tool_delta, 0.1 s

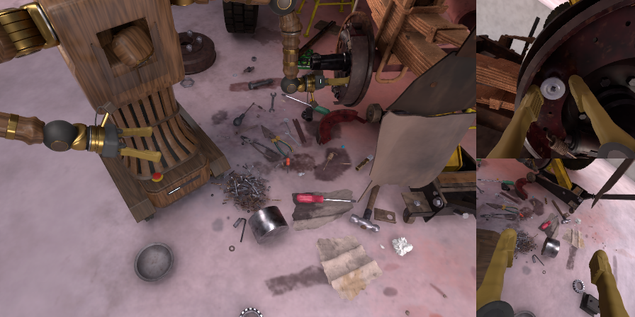R -238 603 511, 84 47 27, 39 -17 -91, 100. L 397 733 925, 100 -2 4, -2 71 71, 38. Camera 1190, -1 80 61, 100 1 0

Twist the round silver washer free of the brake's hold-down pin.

R500500500 L500498502500500500501
